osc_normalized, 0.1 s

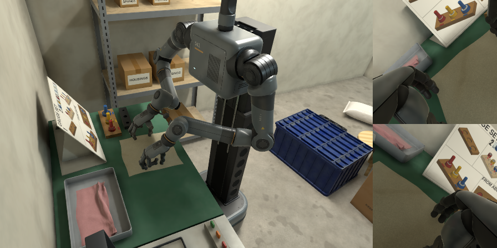R 371 -149 43, 2 -1 -100, 96 -27 2, 56, tips 17 10 124, 27 83 125, 6 83 125, -13 40 66. L 415 46 40, 1 1 -100, -96 26 -1, 56, tips 17 -10 123, 27 -83 125, 6 -83 124, -13 -41 66. Base. Camera 796 788 915, -47 -63 -62, -82 56 5

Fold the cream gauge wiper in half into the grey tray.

[-0.041, -0.023, -0.043, 0.000, 0.000, 0.000, -0.17, 0.000, 0.000, 0.000, 0.000, 0.000, 0.000, 0.000, 0.000, 0.000, 0.000, 0.000, 0.000, -0.032, -0.025, -0.044, 0.000, 0.000, 0.000, -0.16, 0.000, 0.000, 0.000, 0.000, 0.000, 0.000, 0.000, 0.000, 0.000, 0.000, 0.000, 0.000, 0.000, 0.000, 0.000]
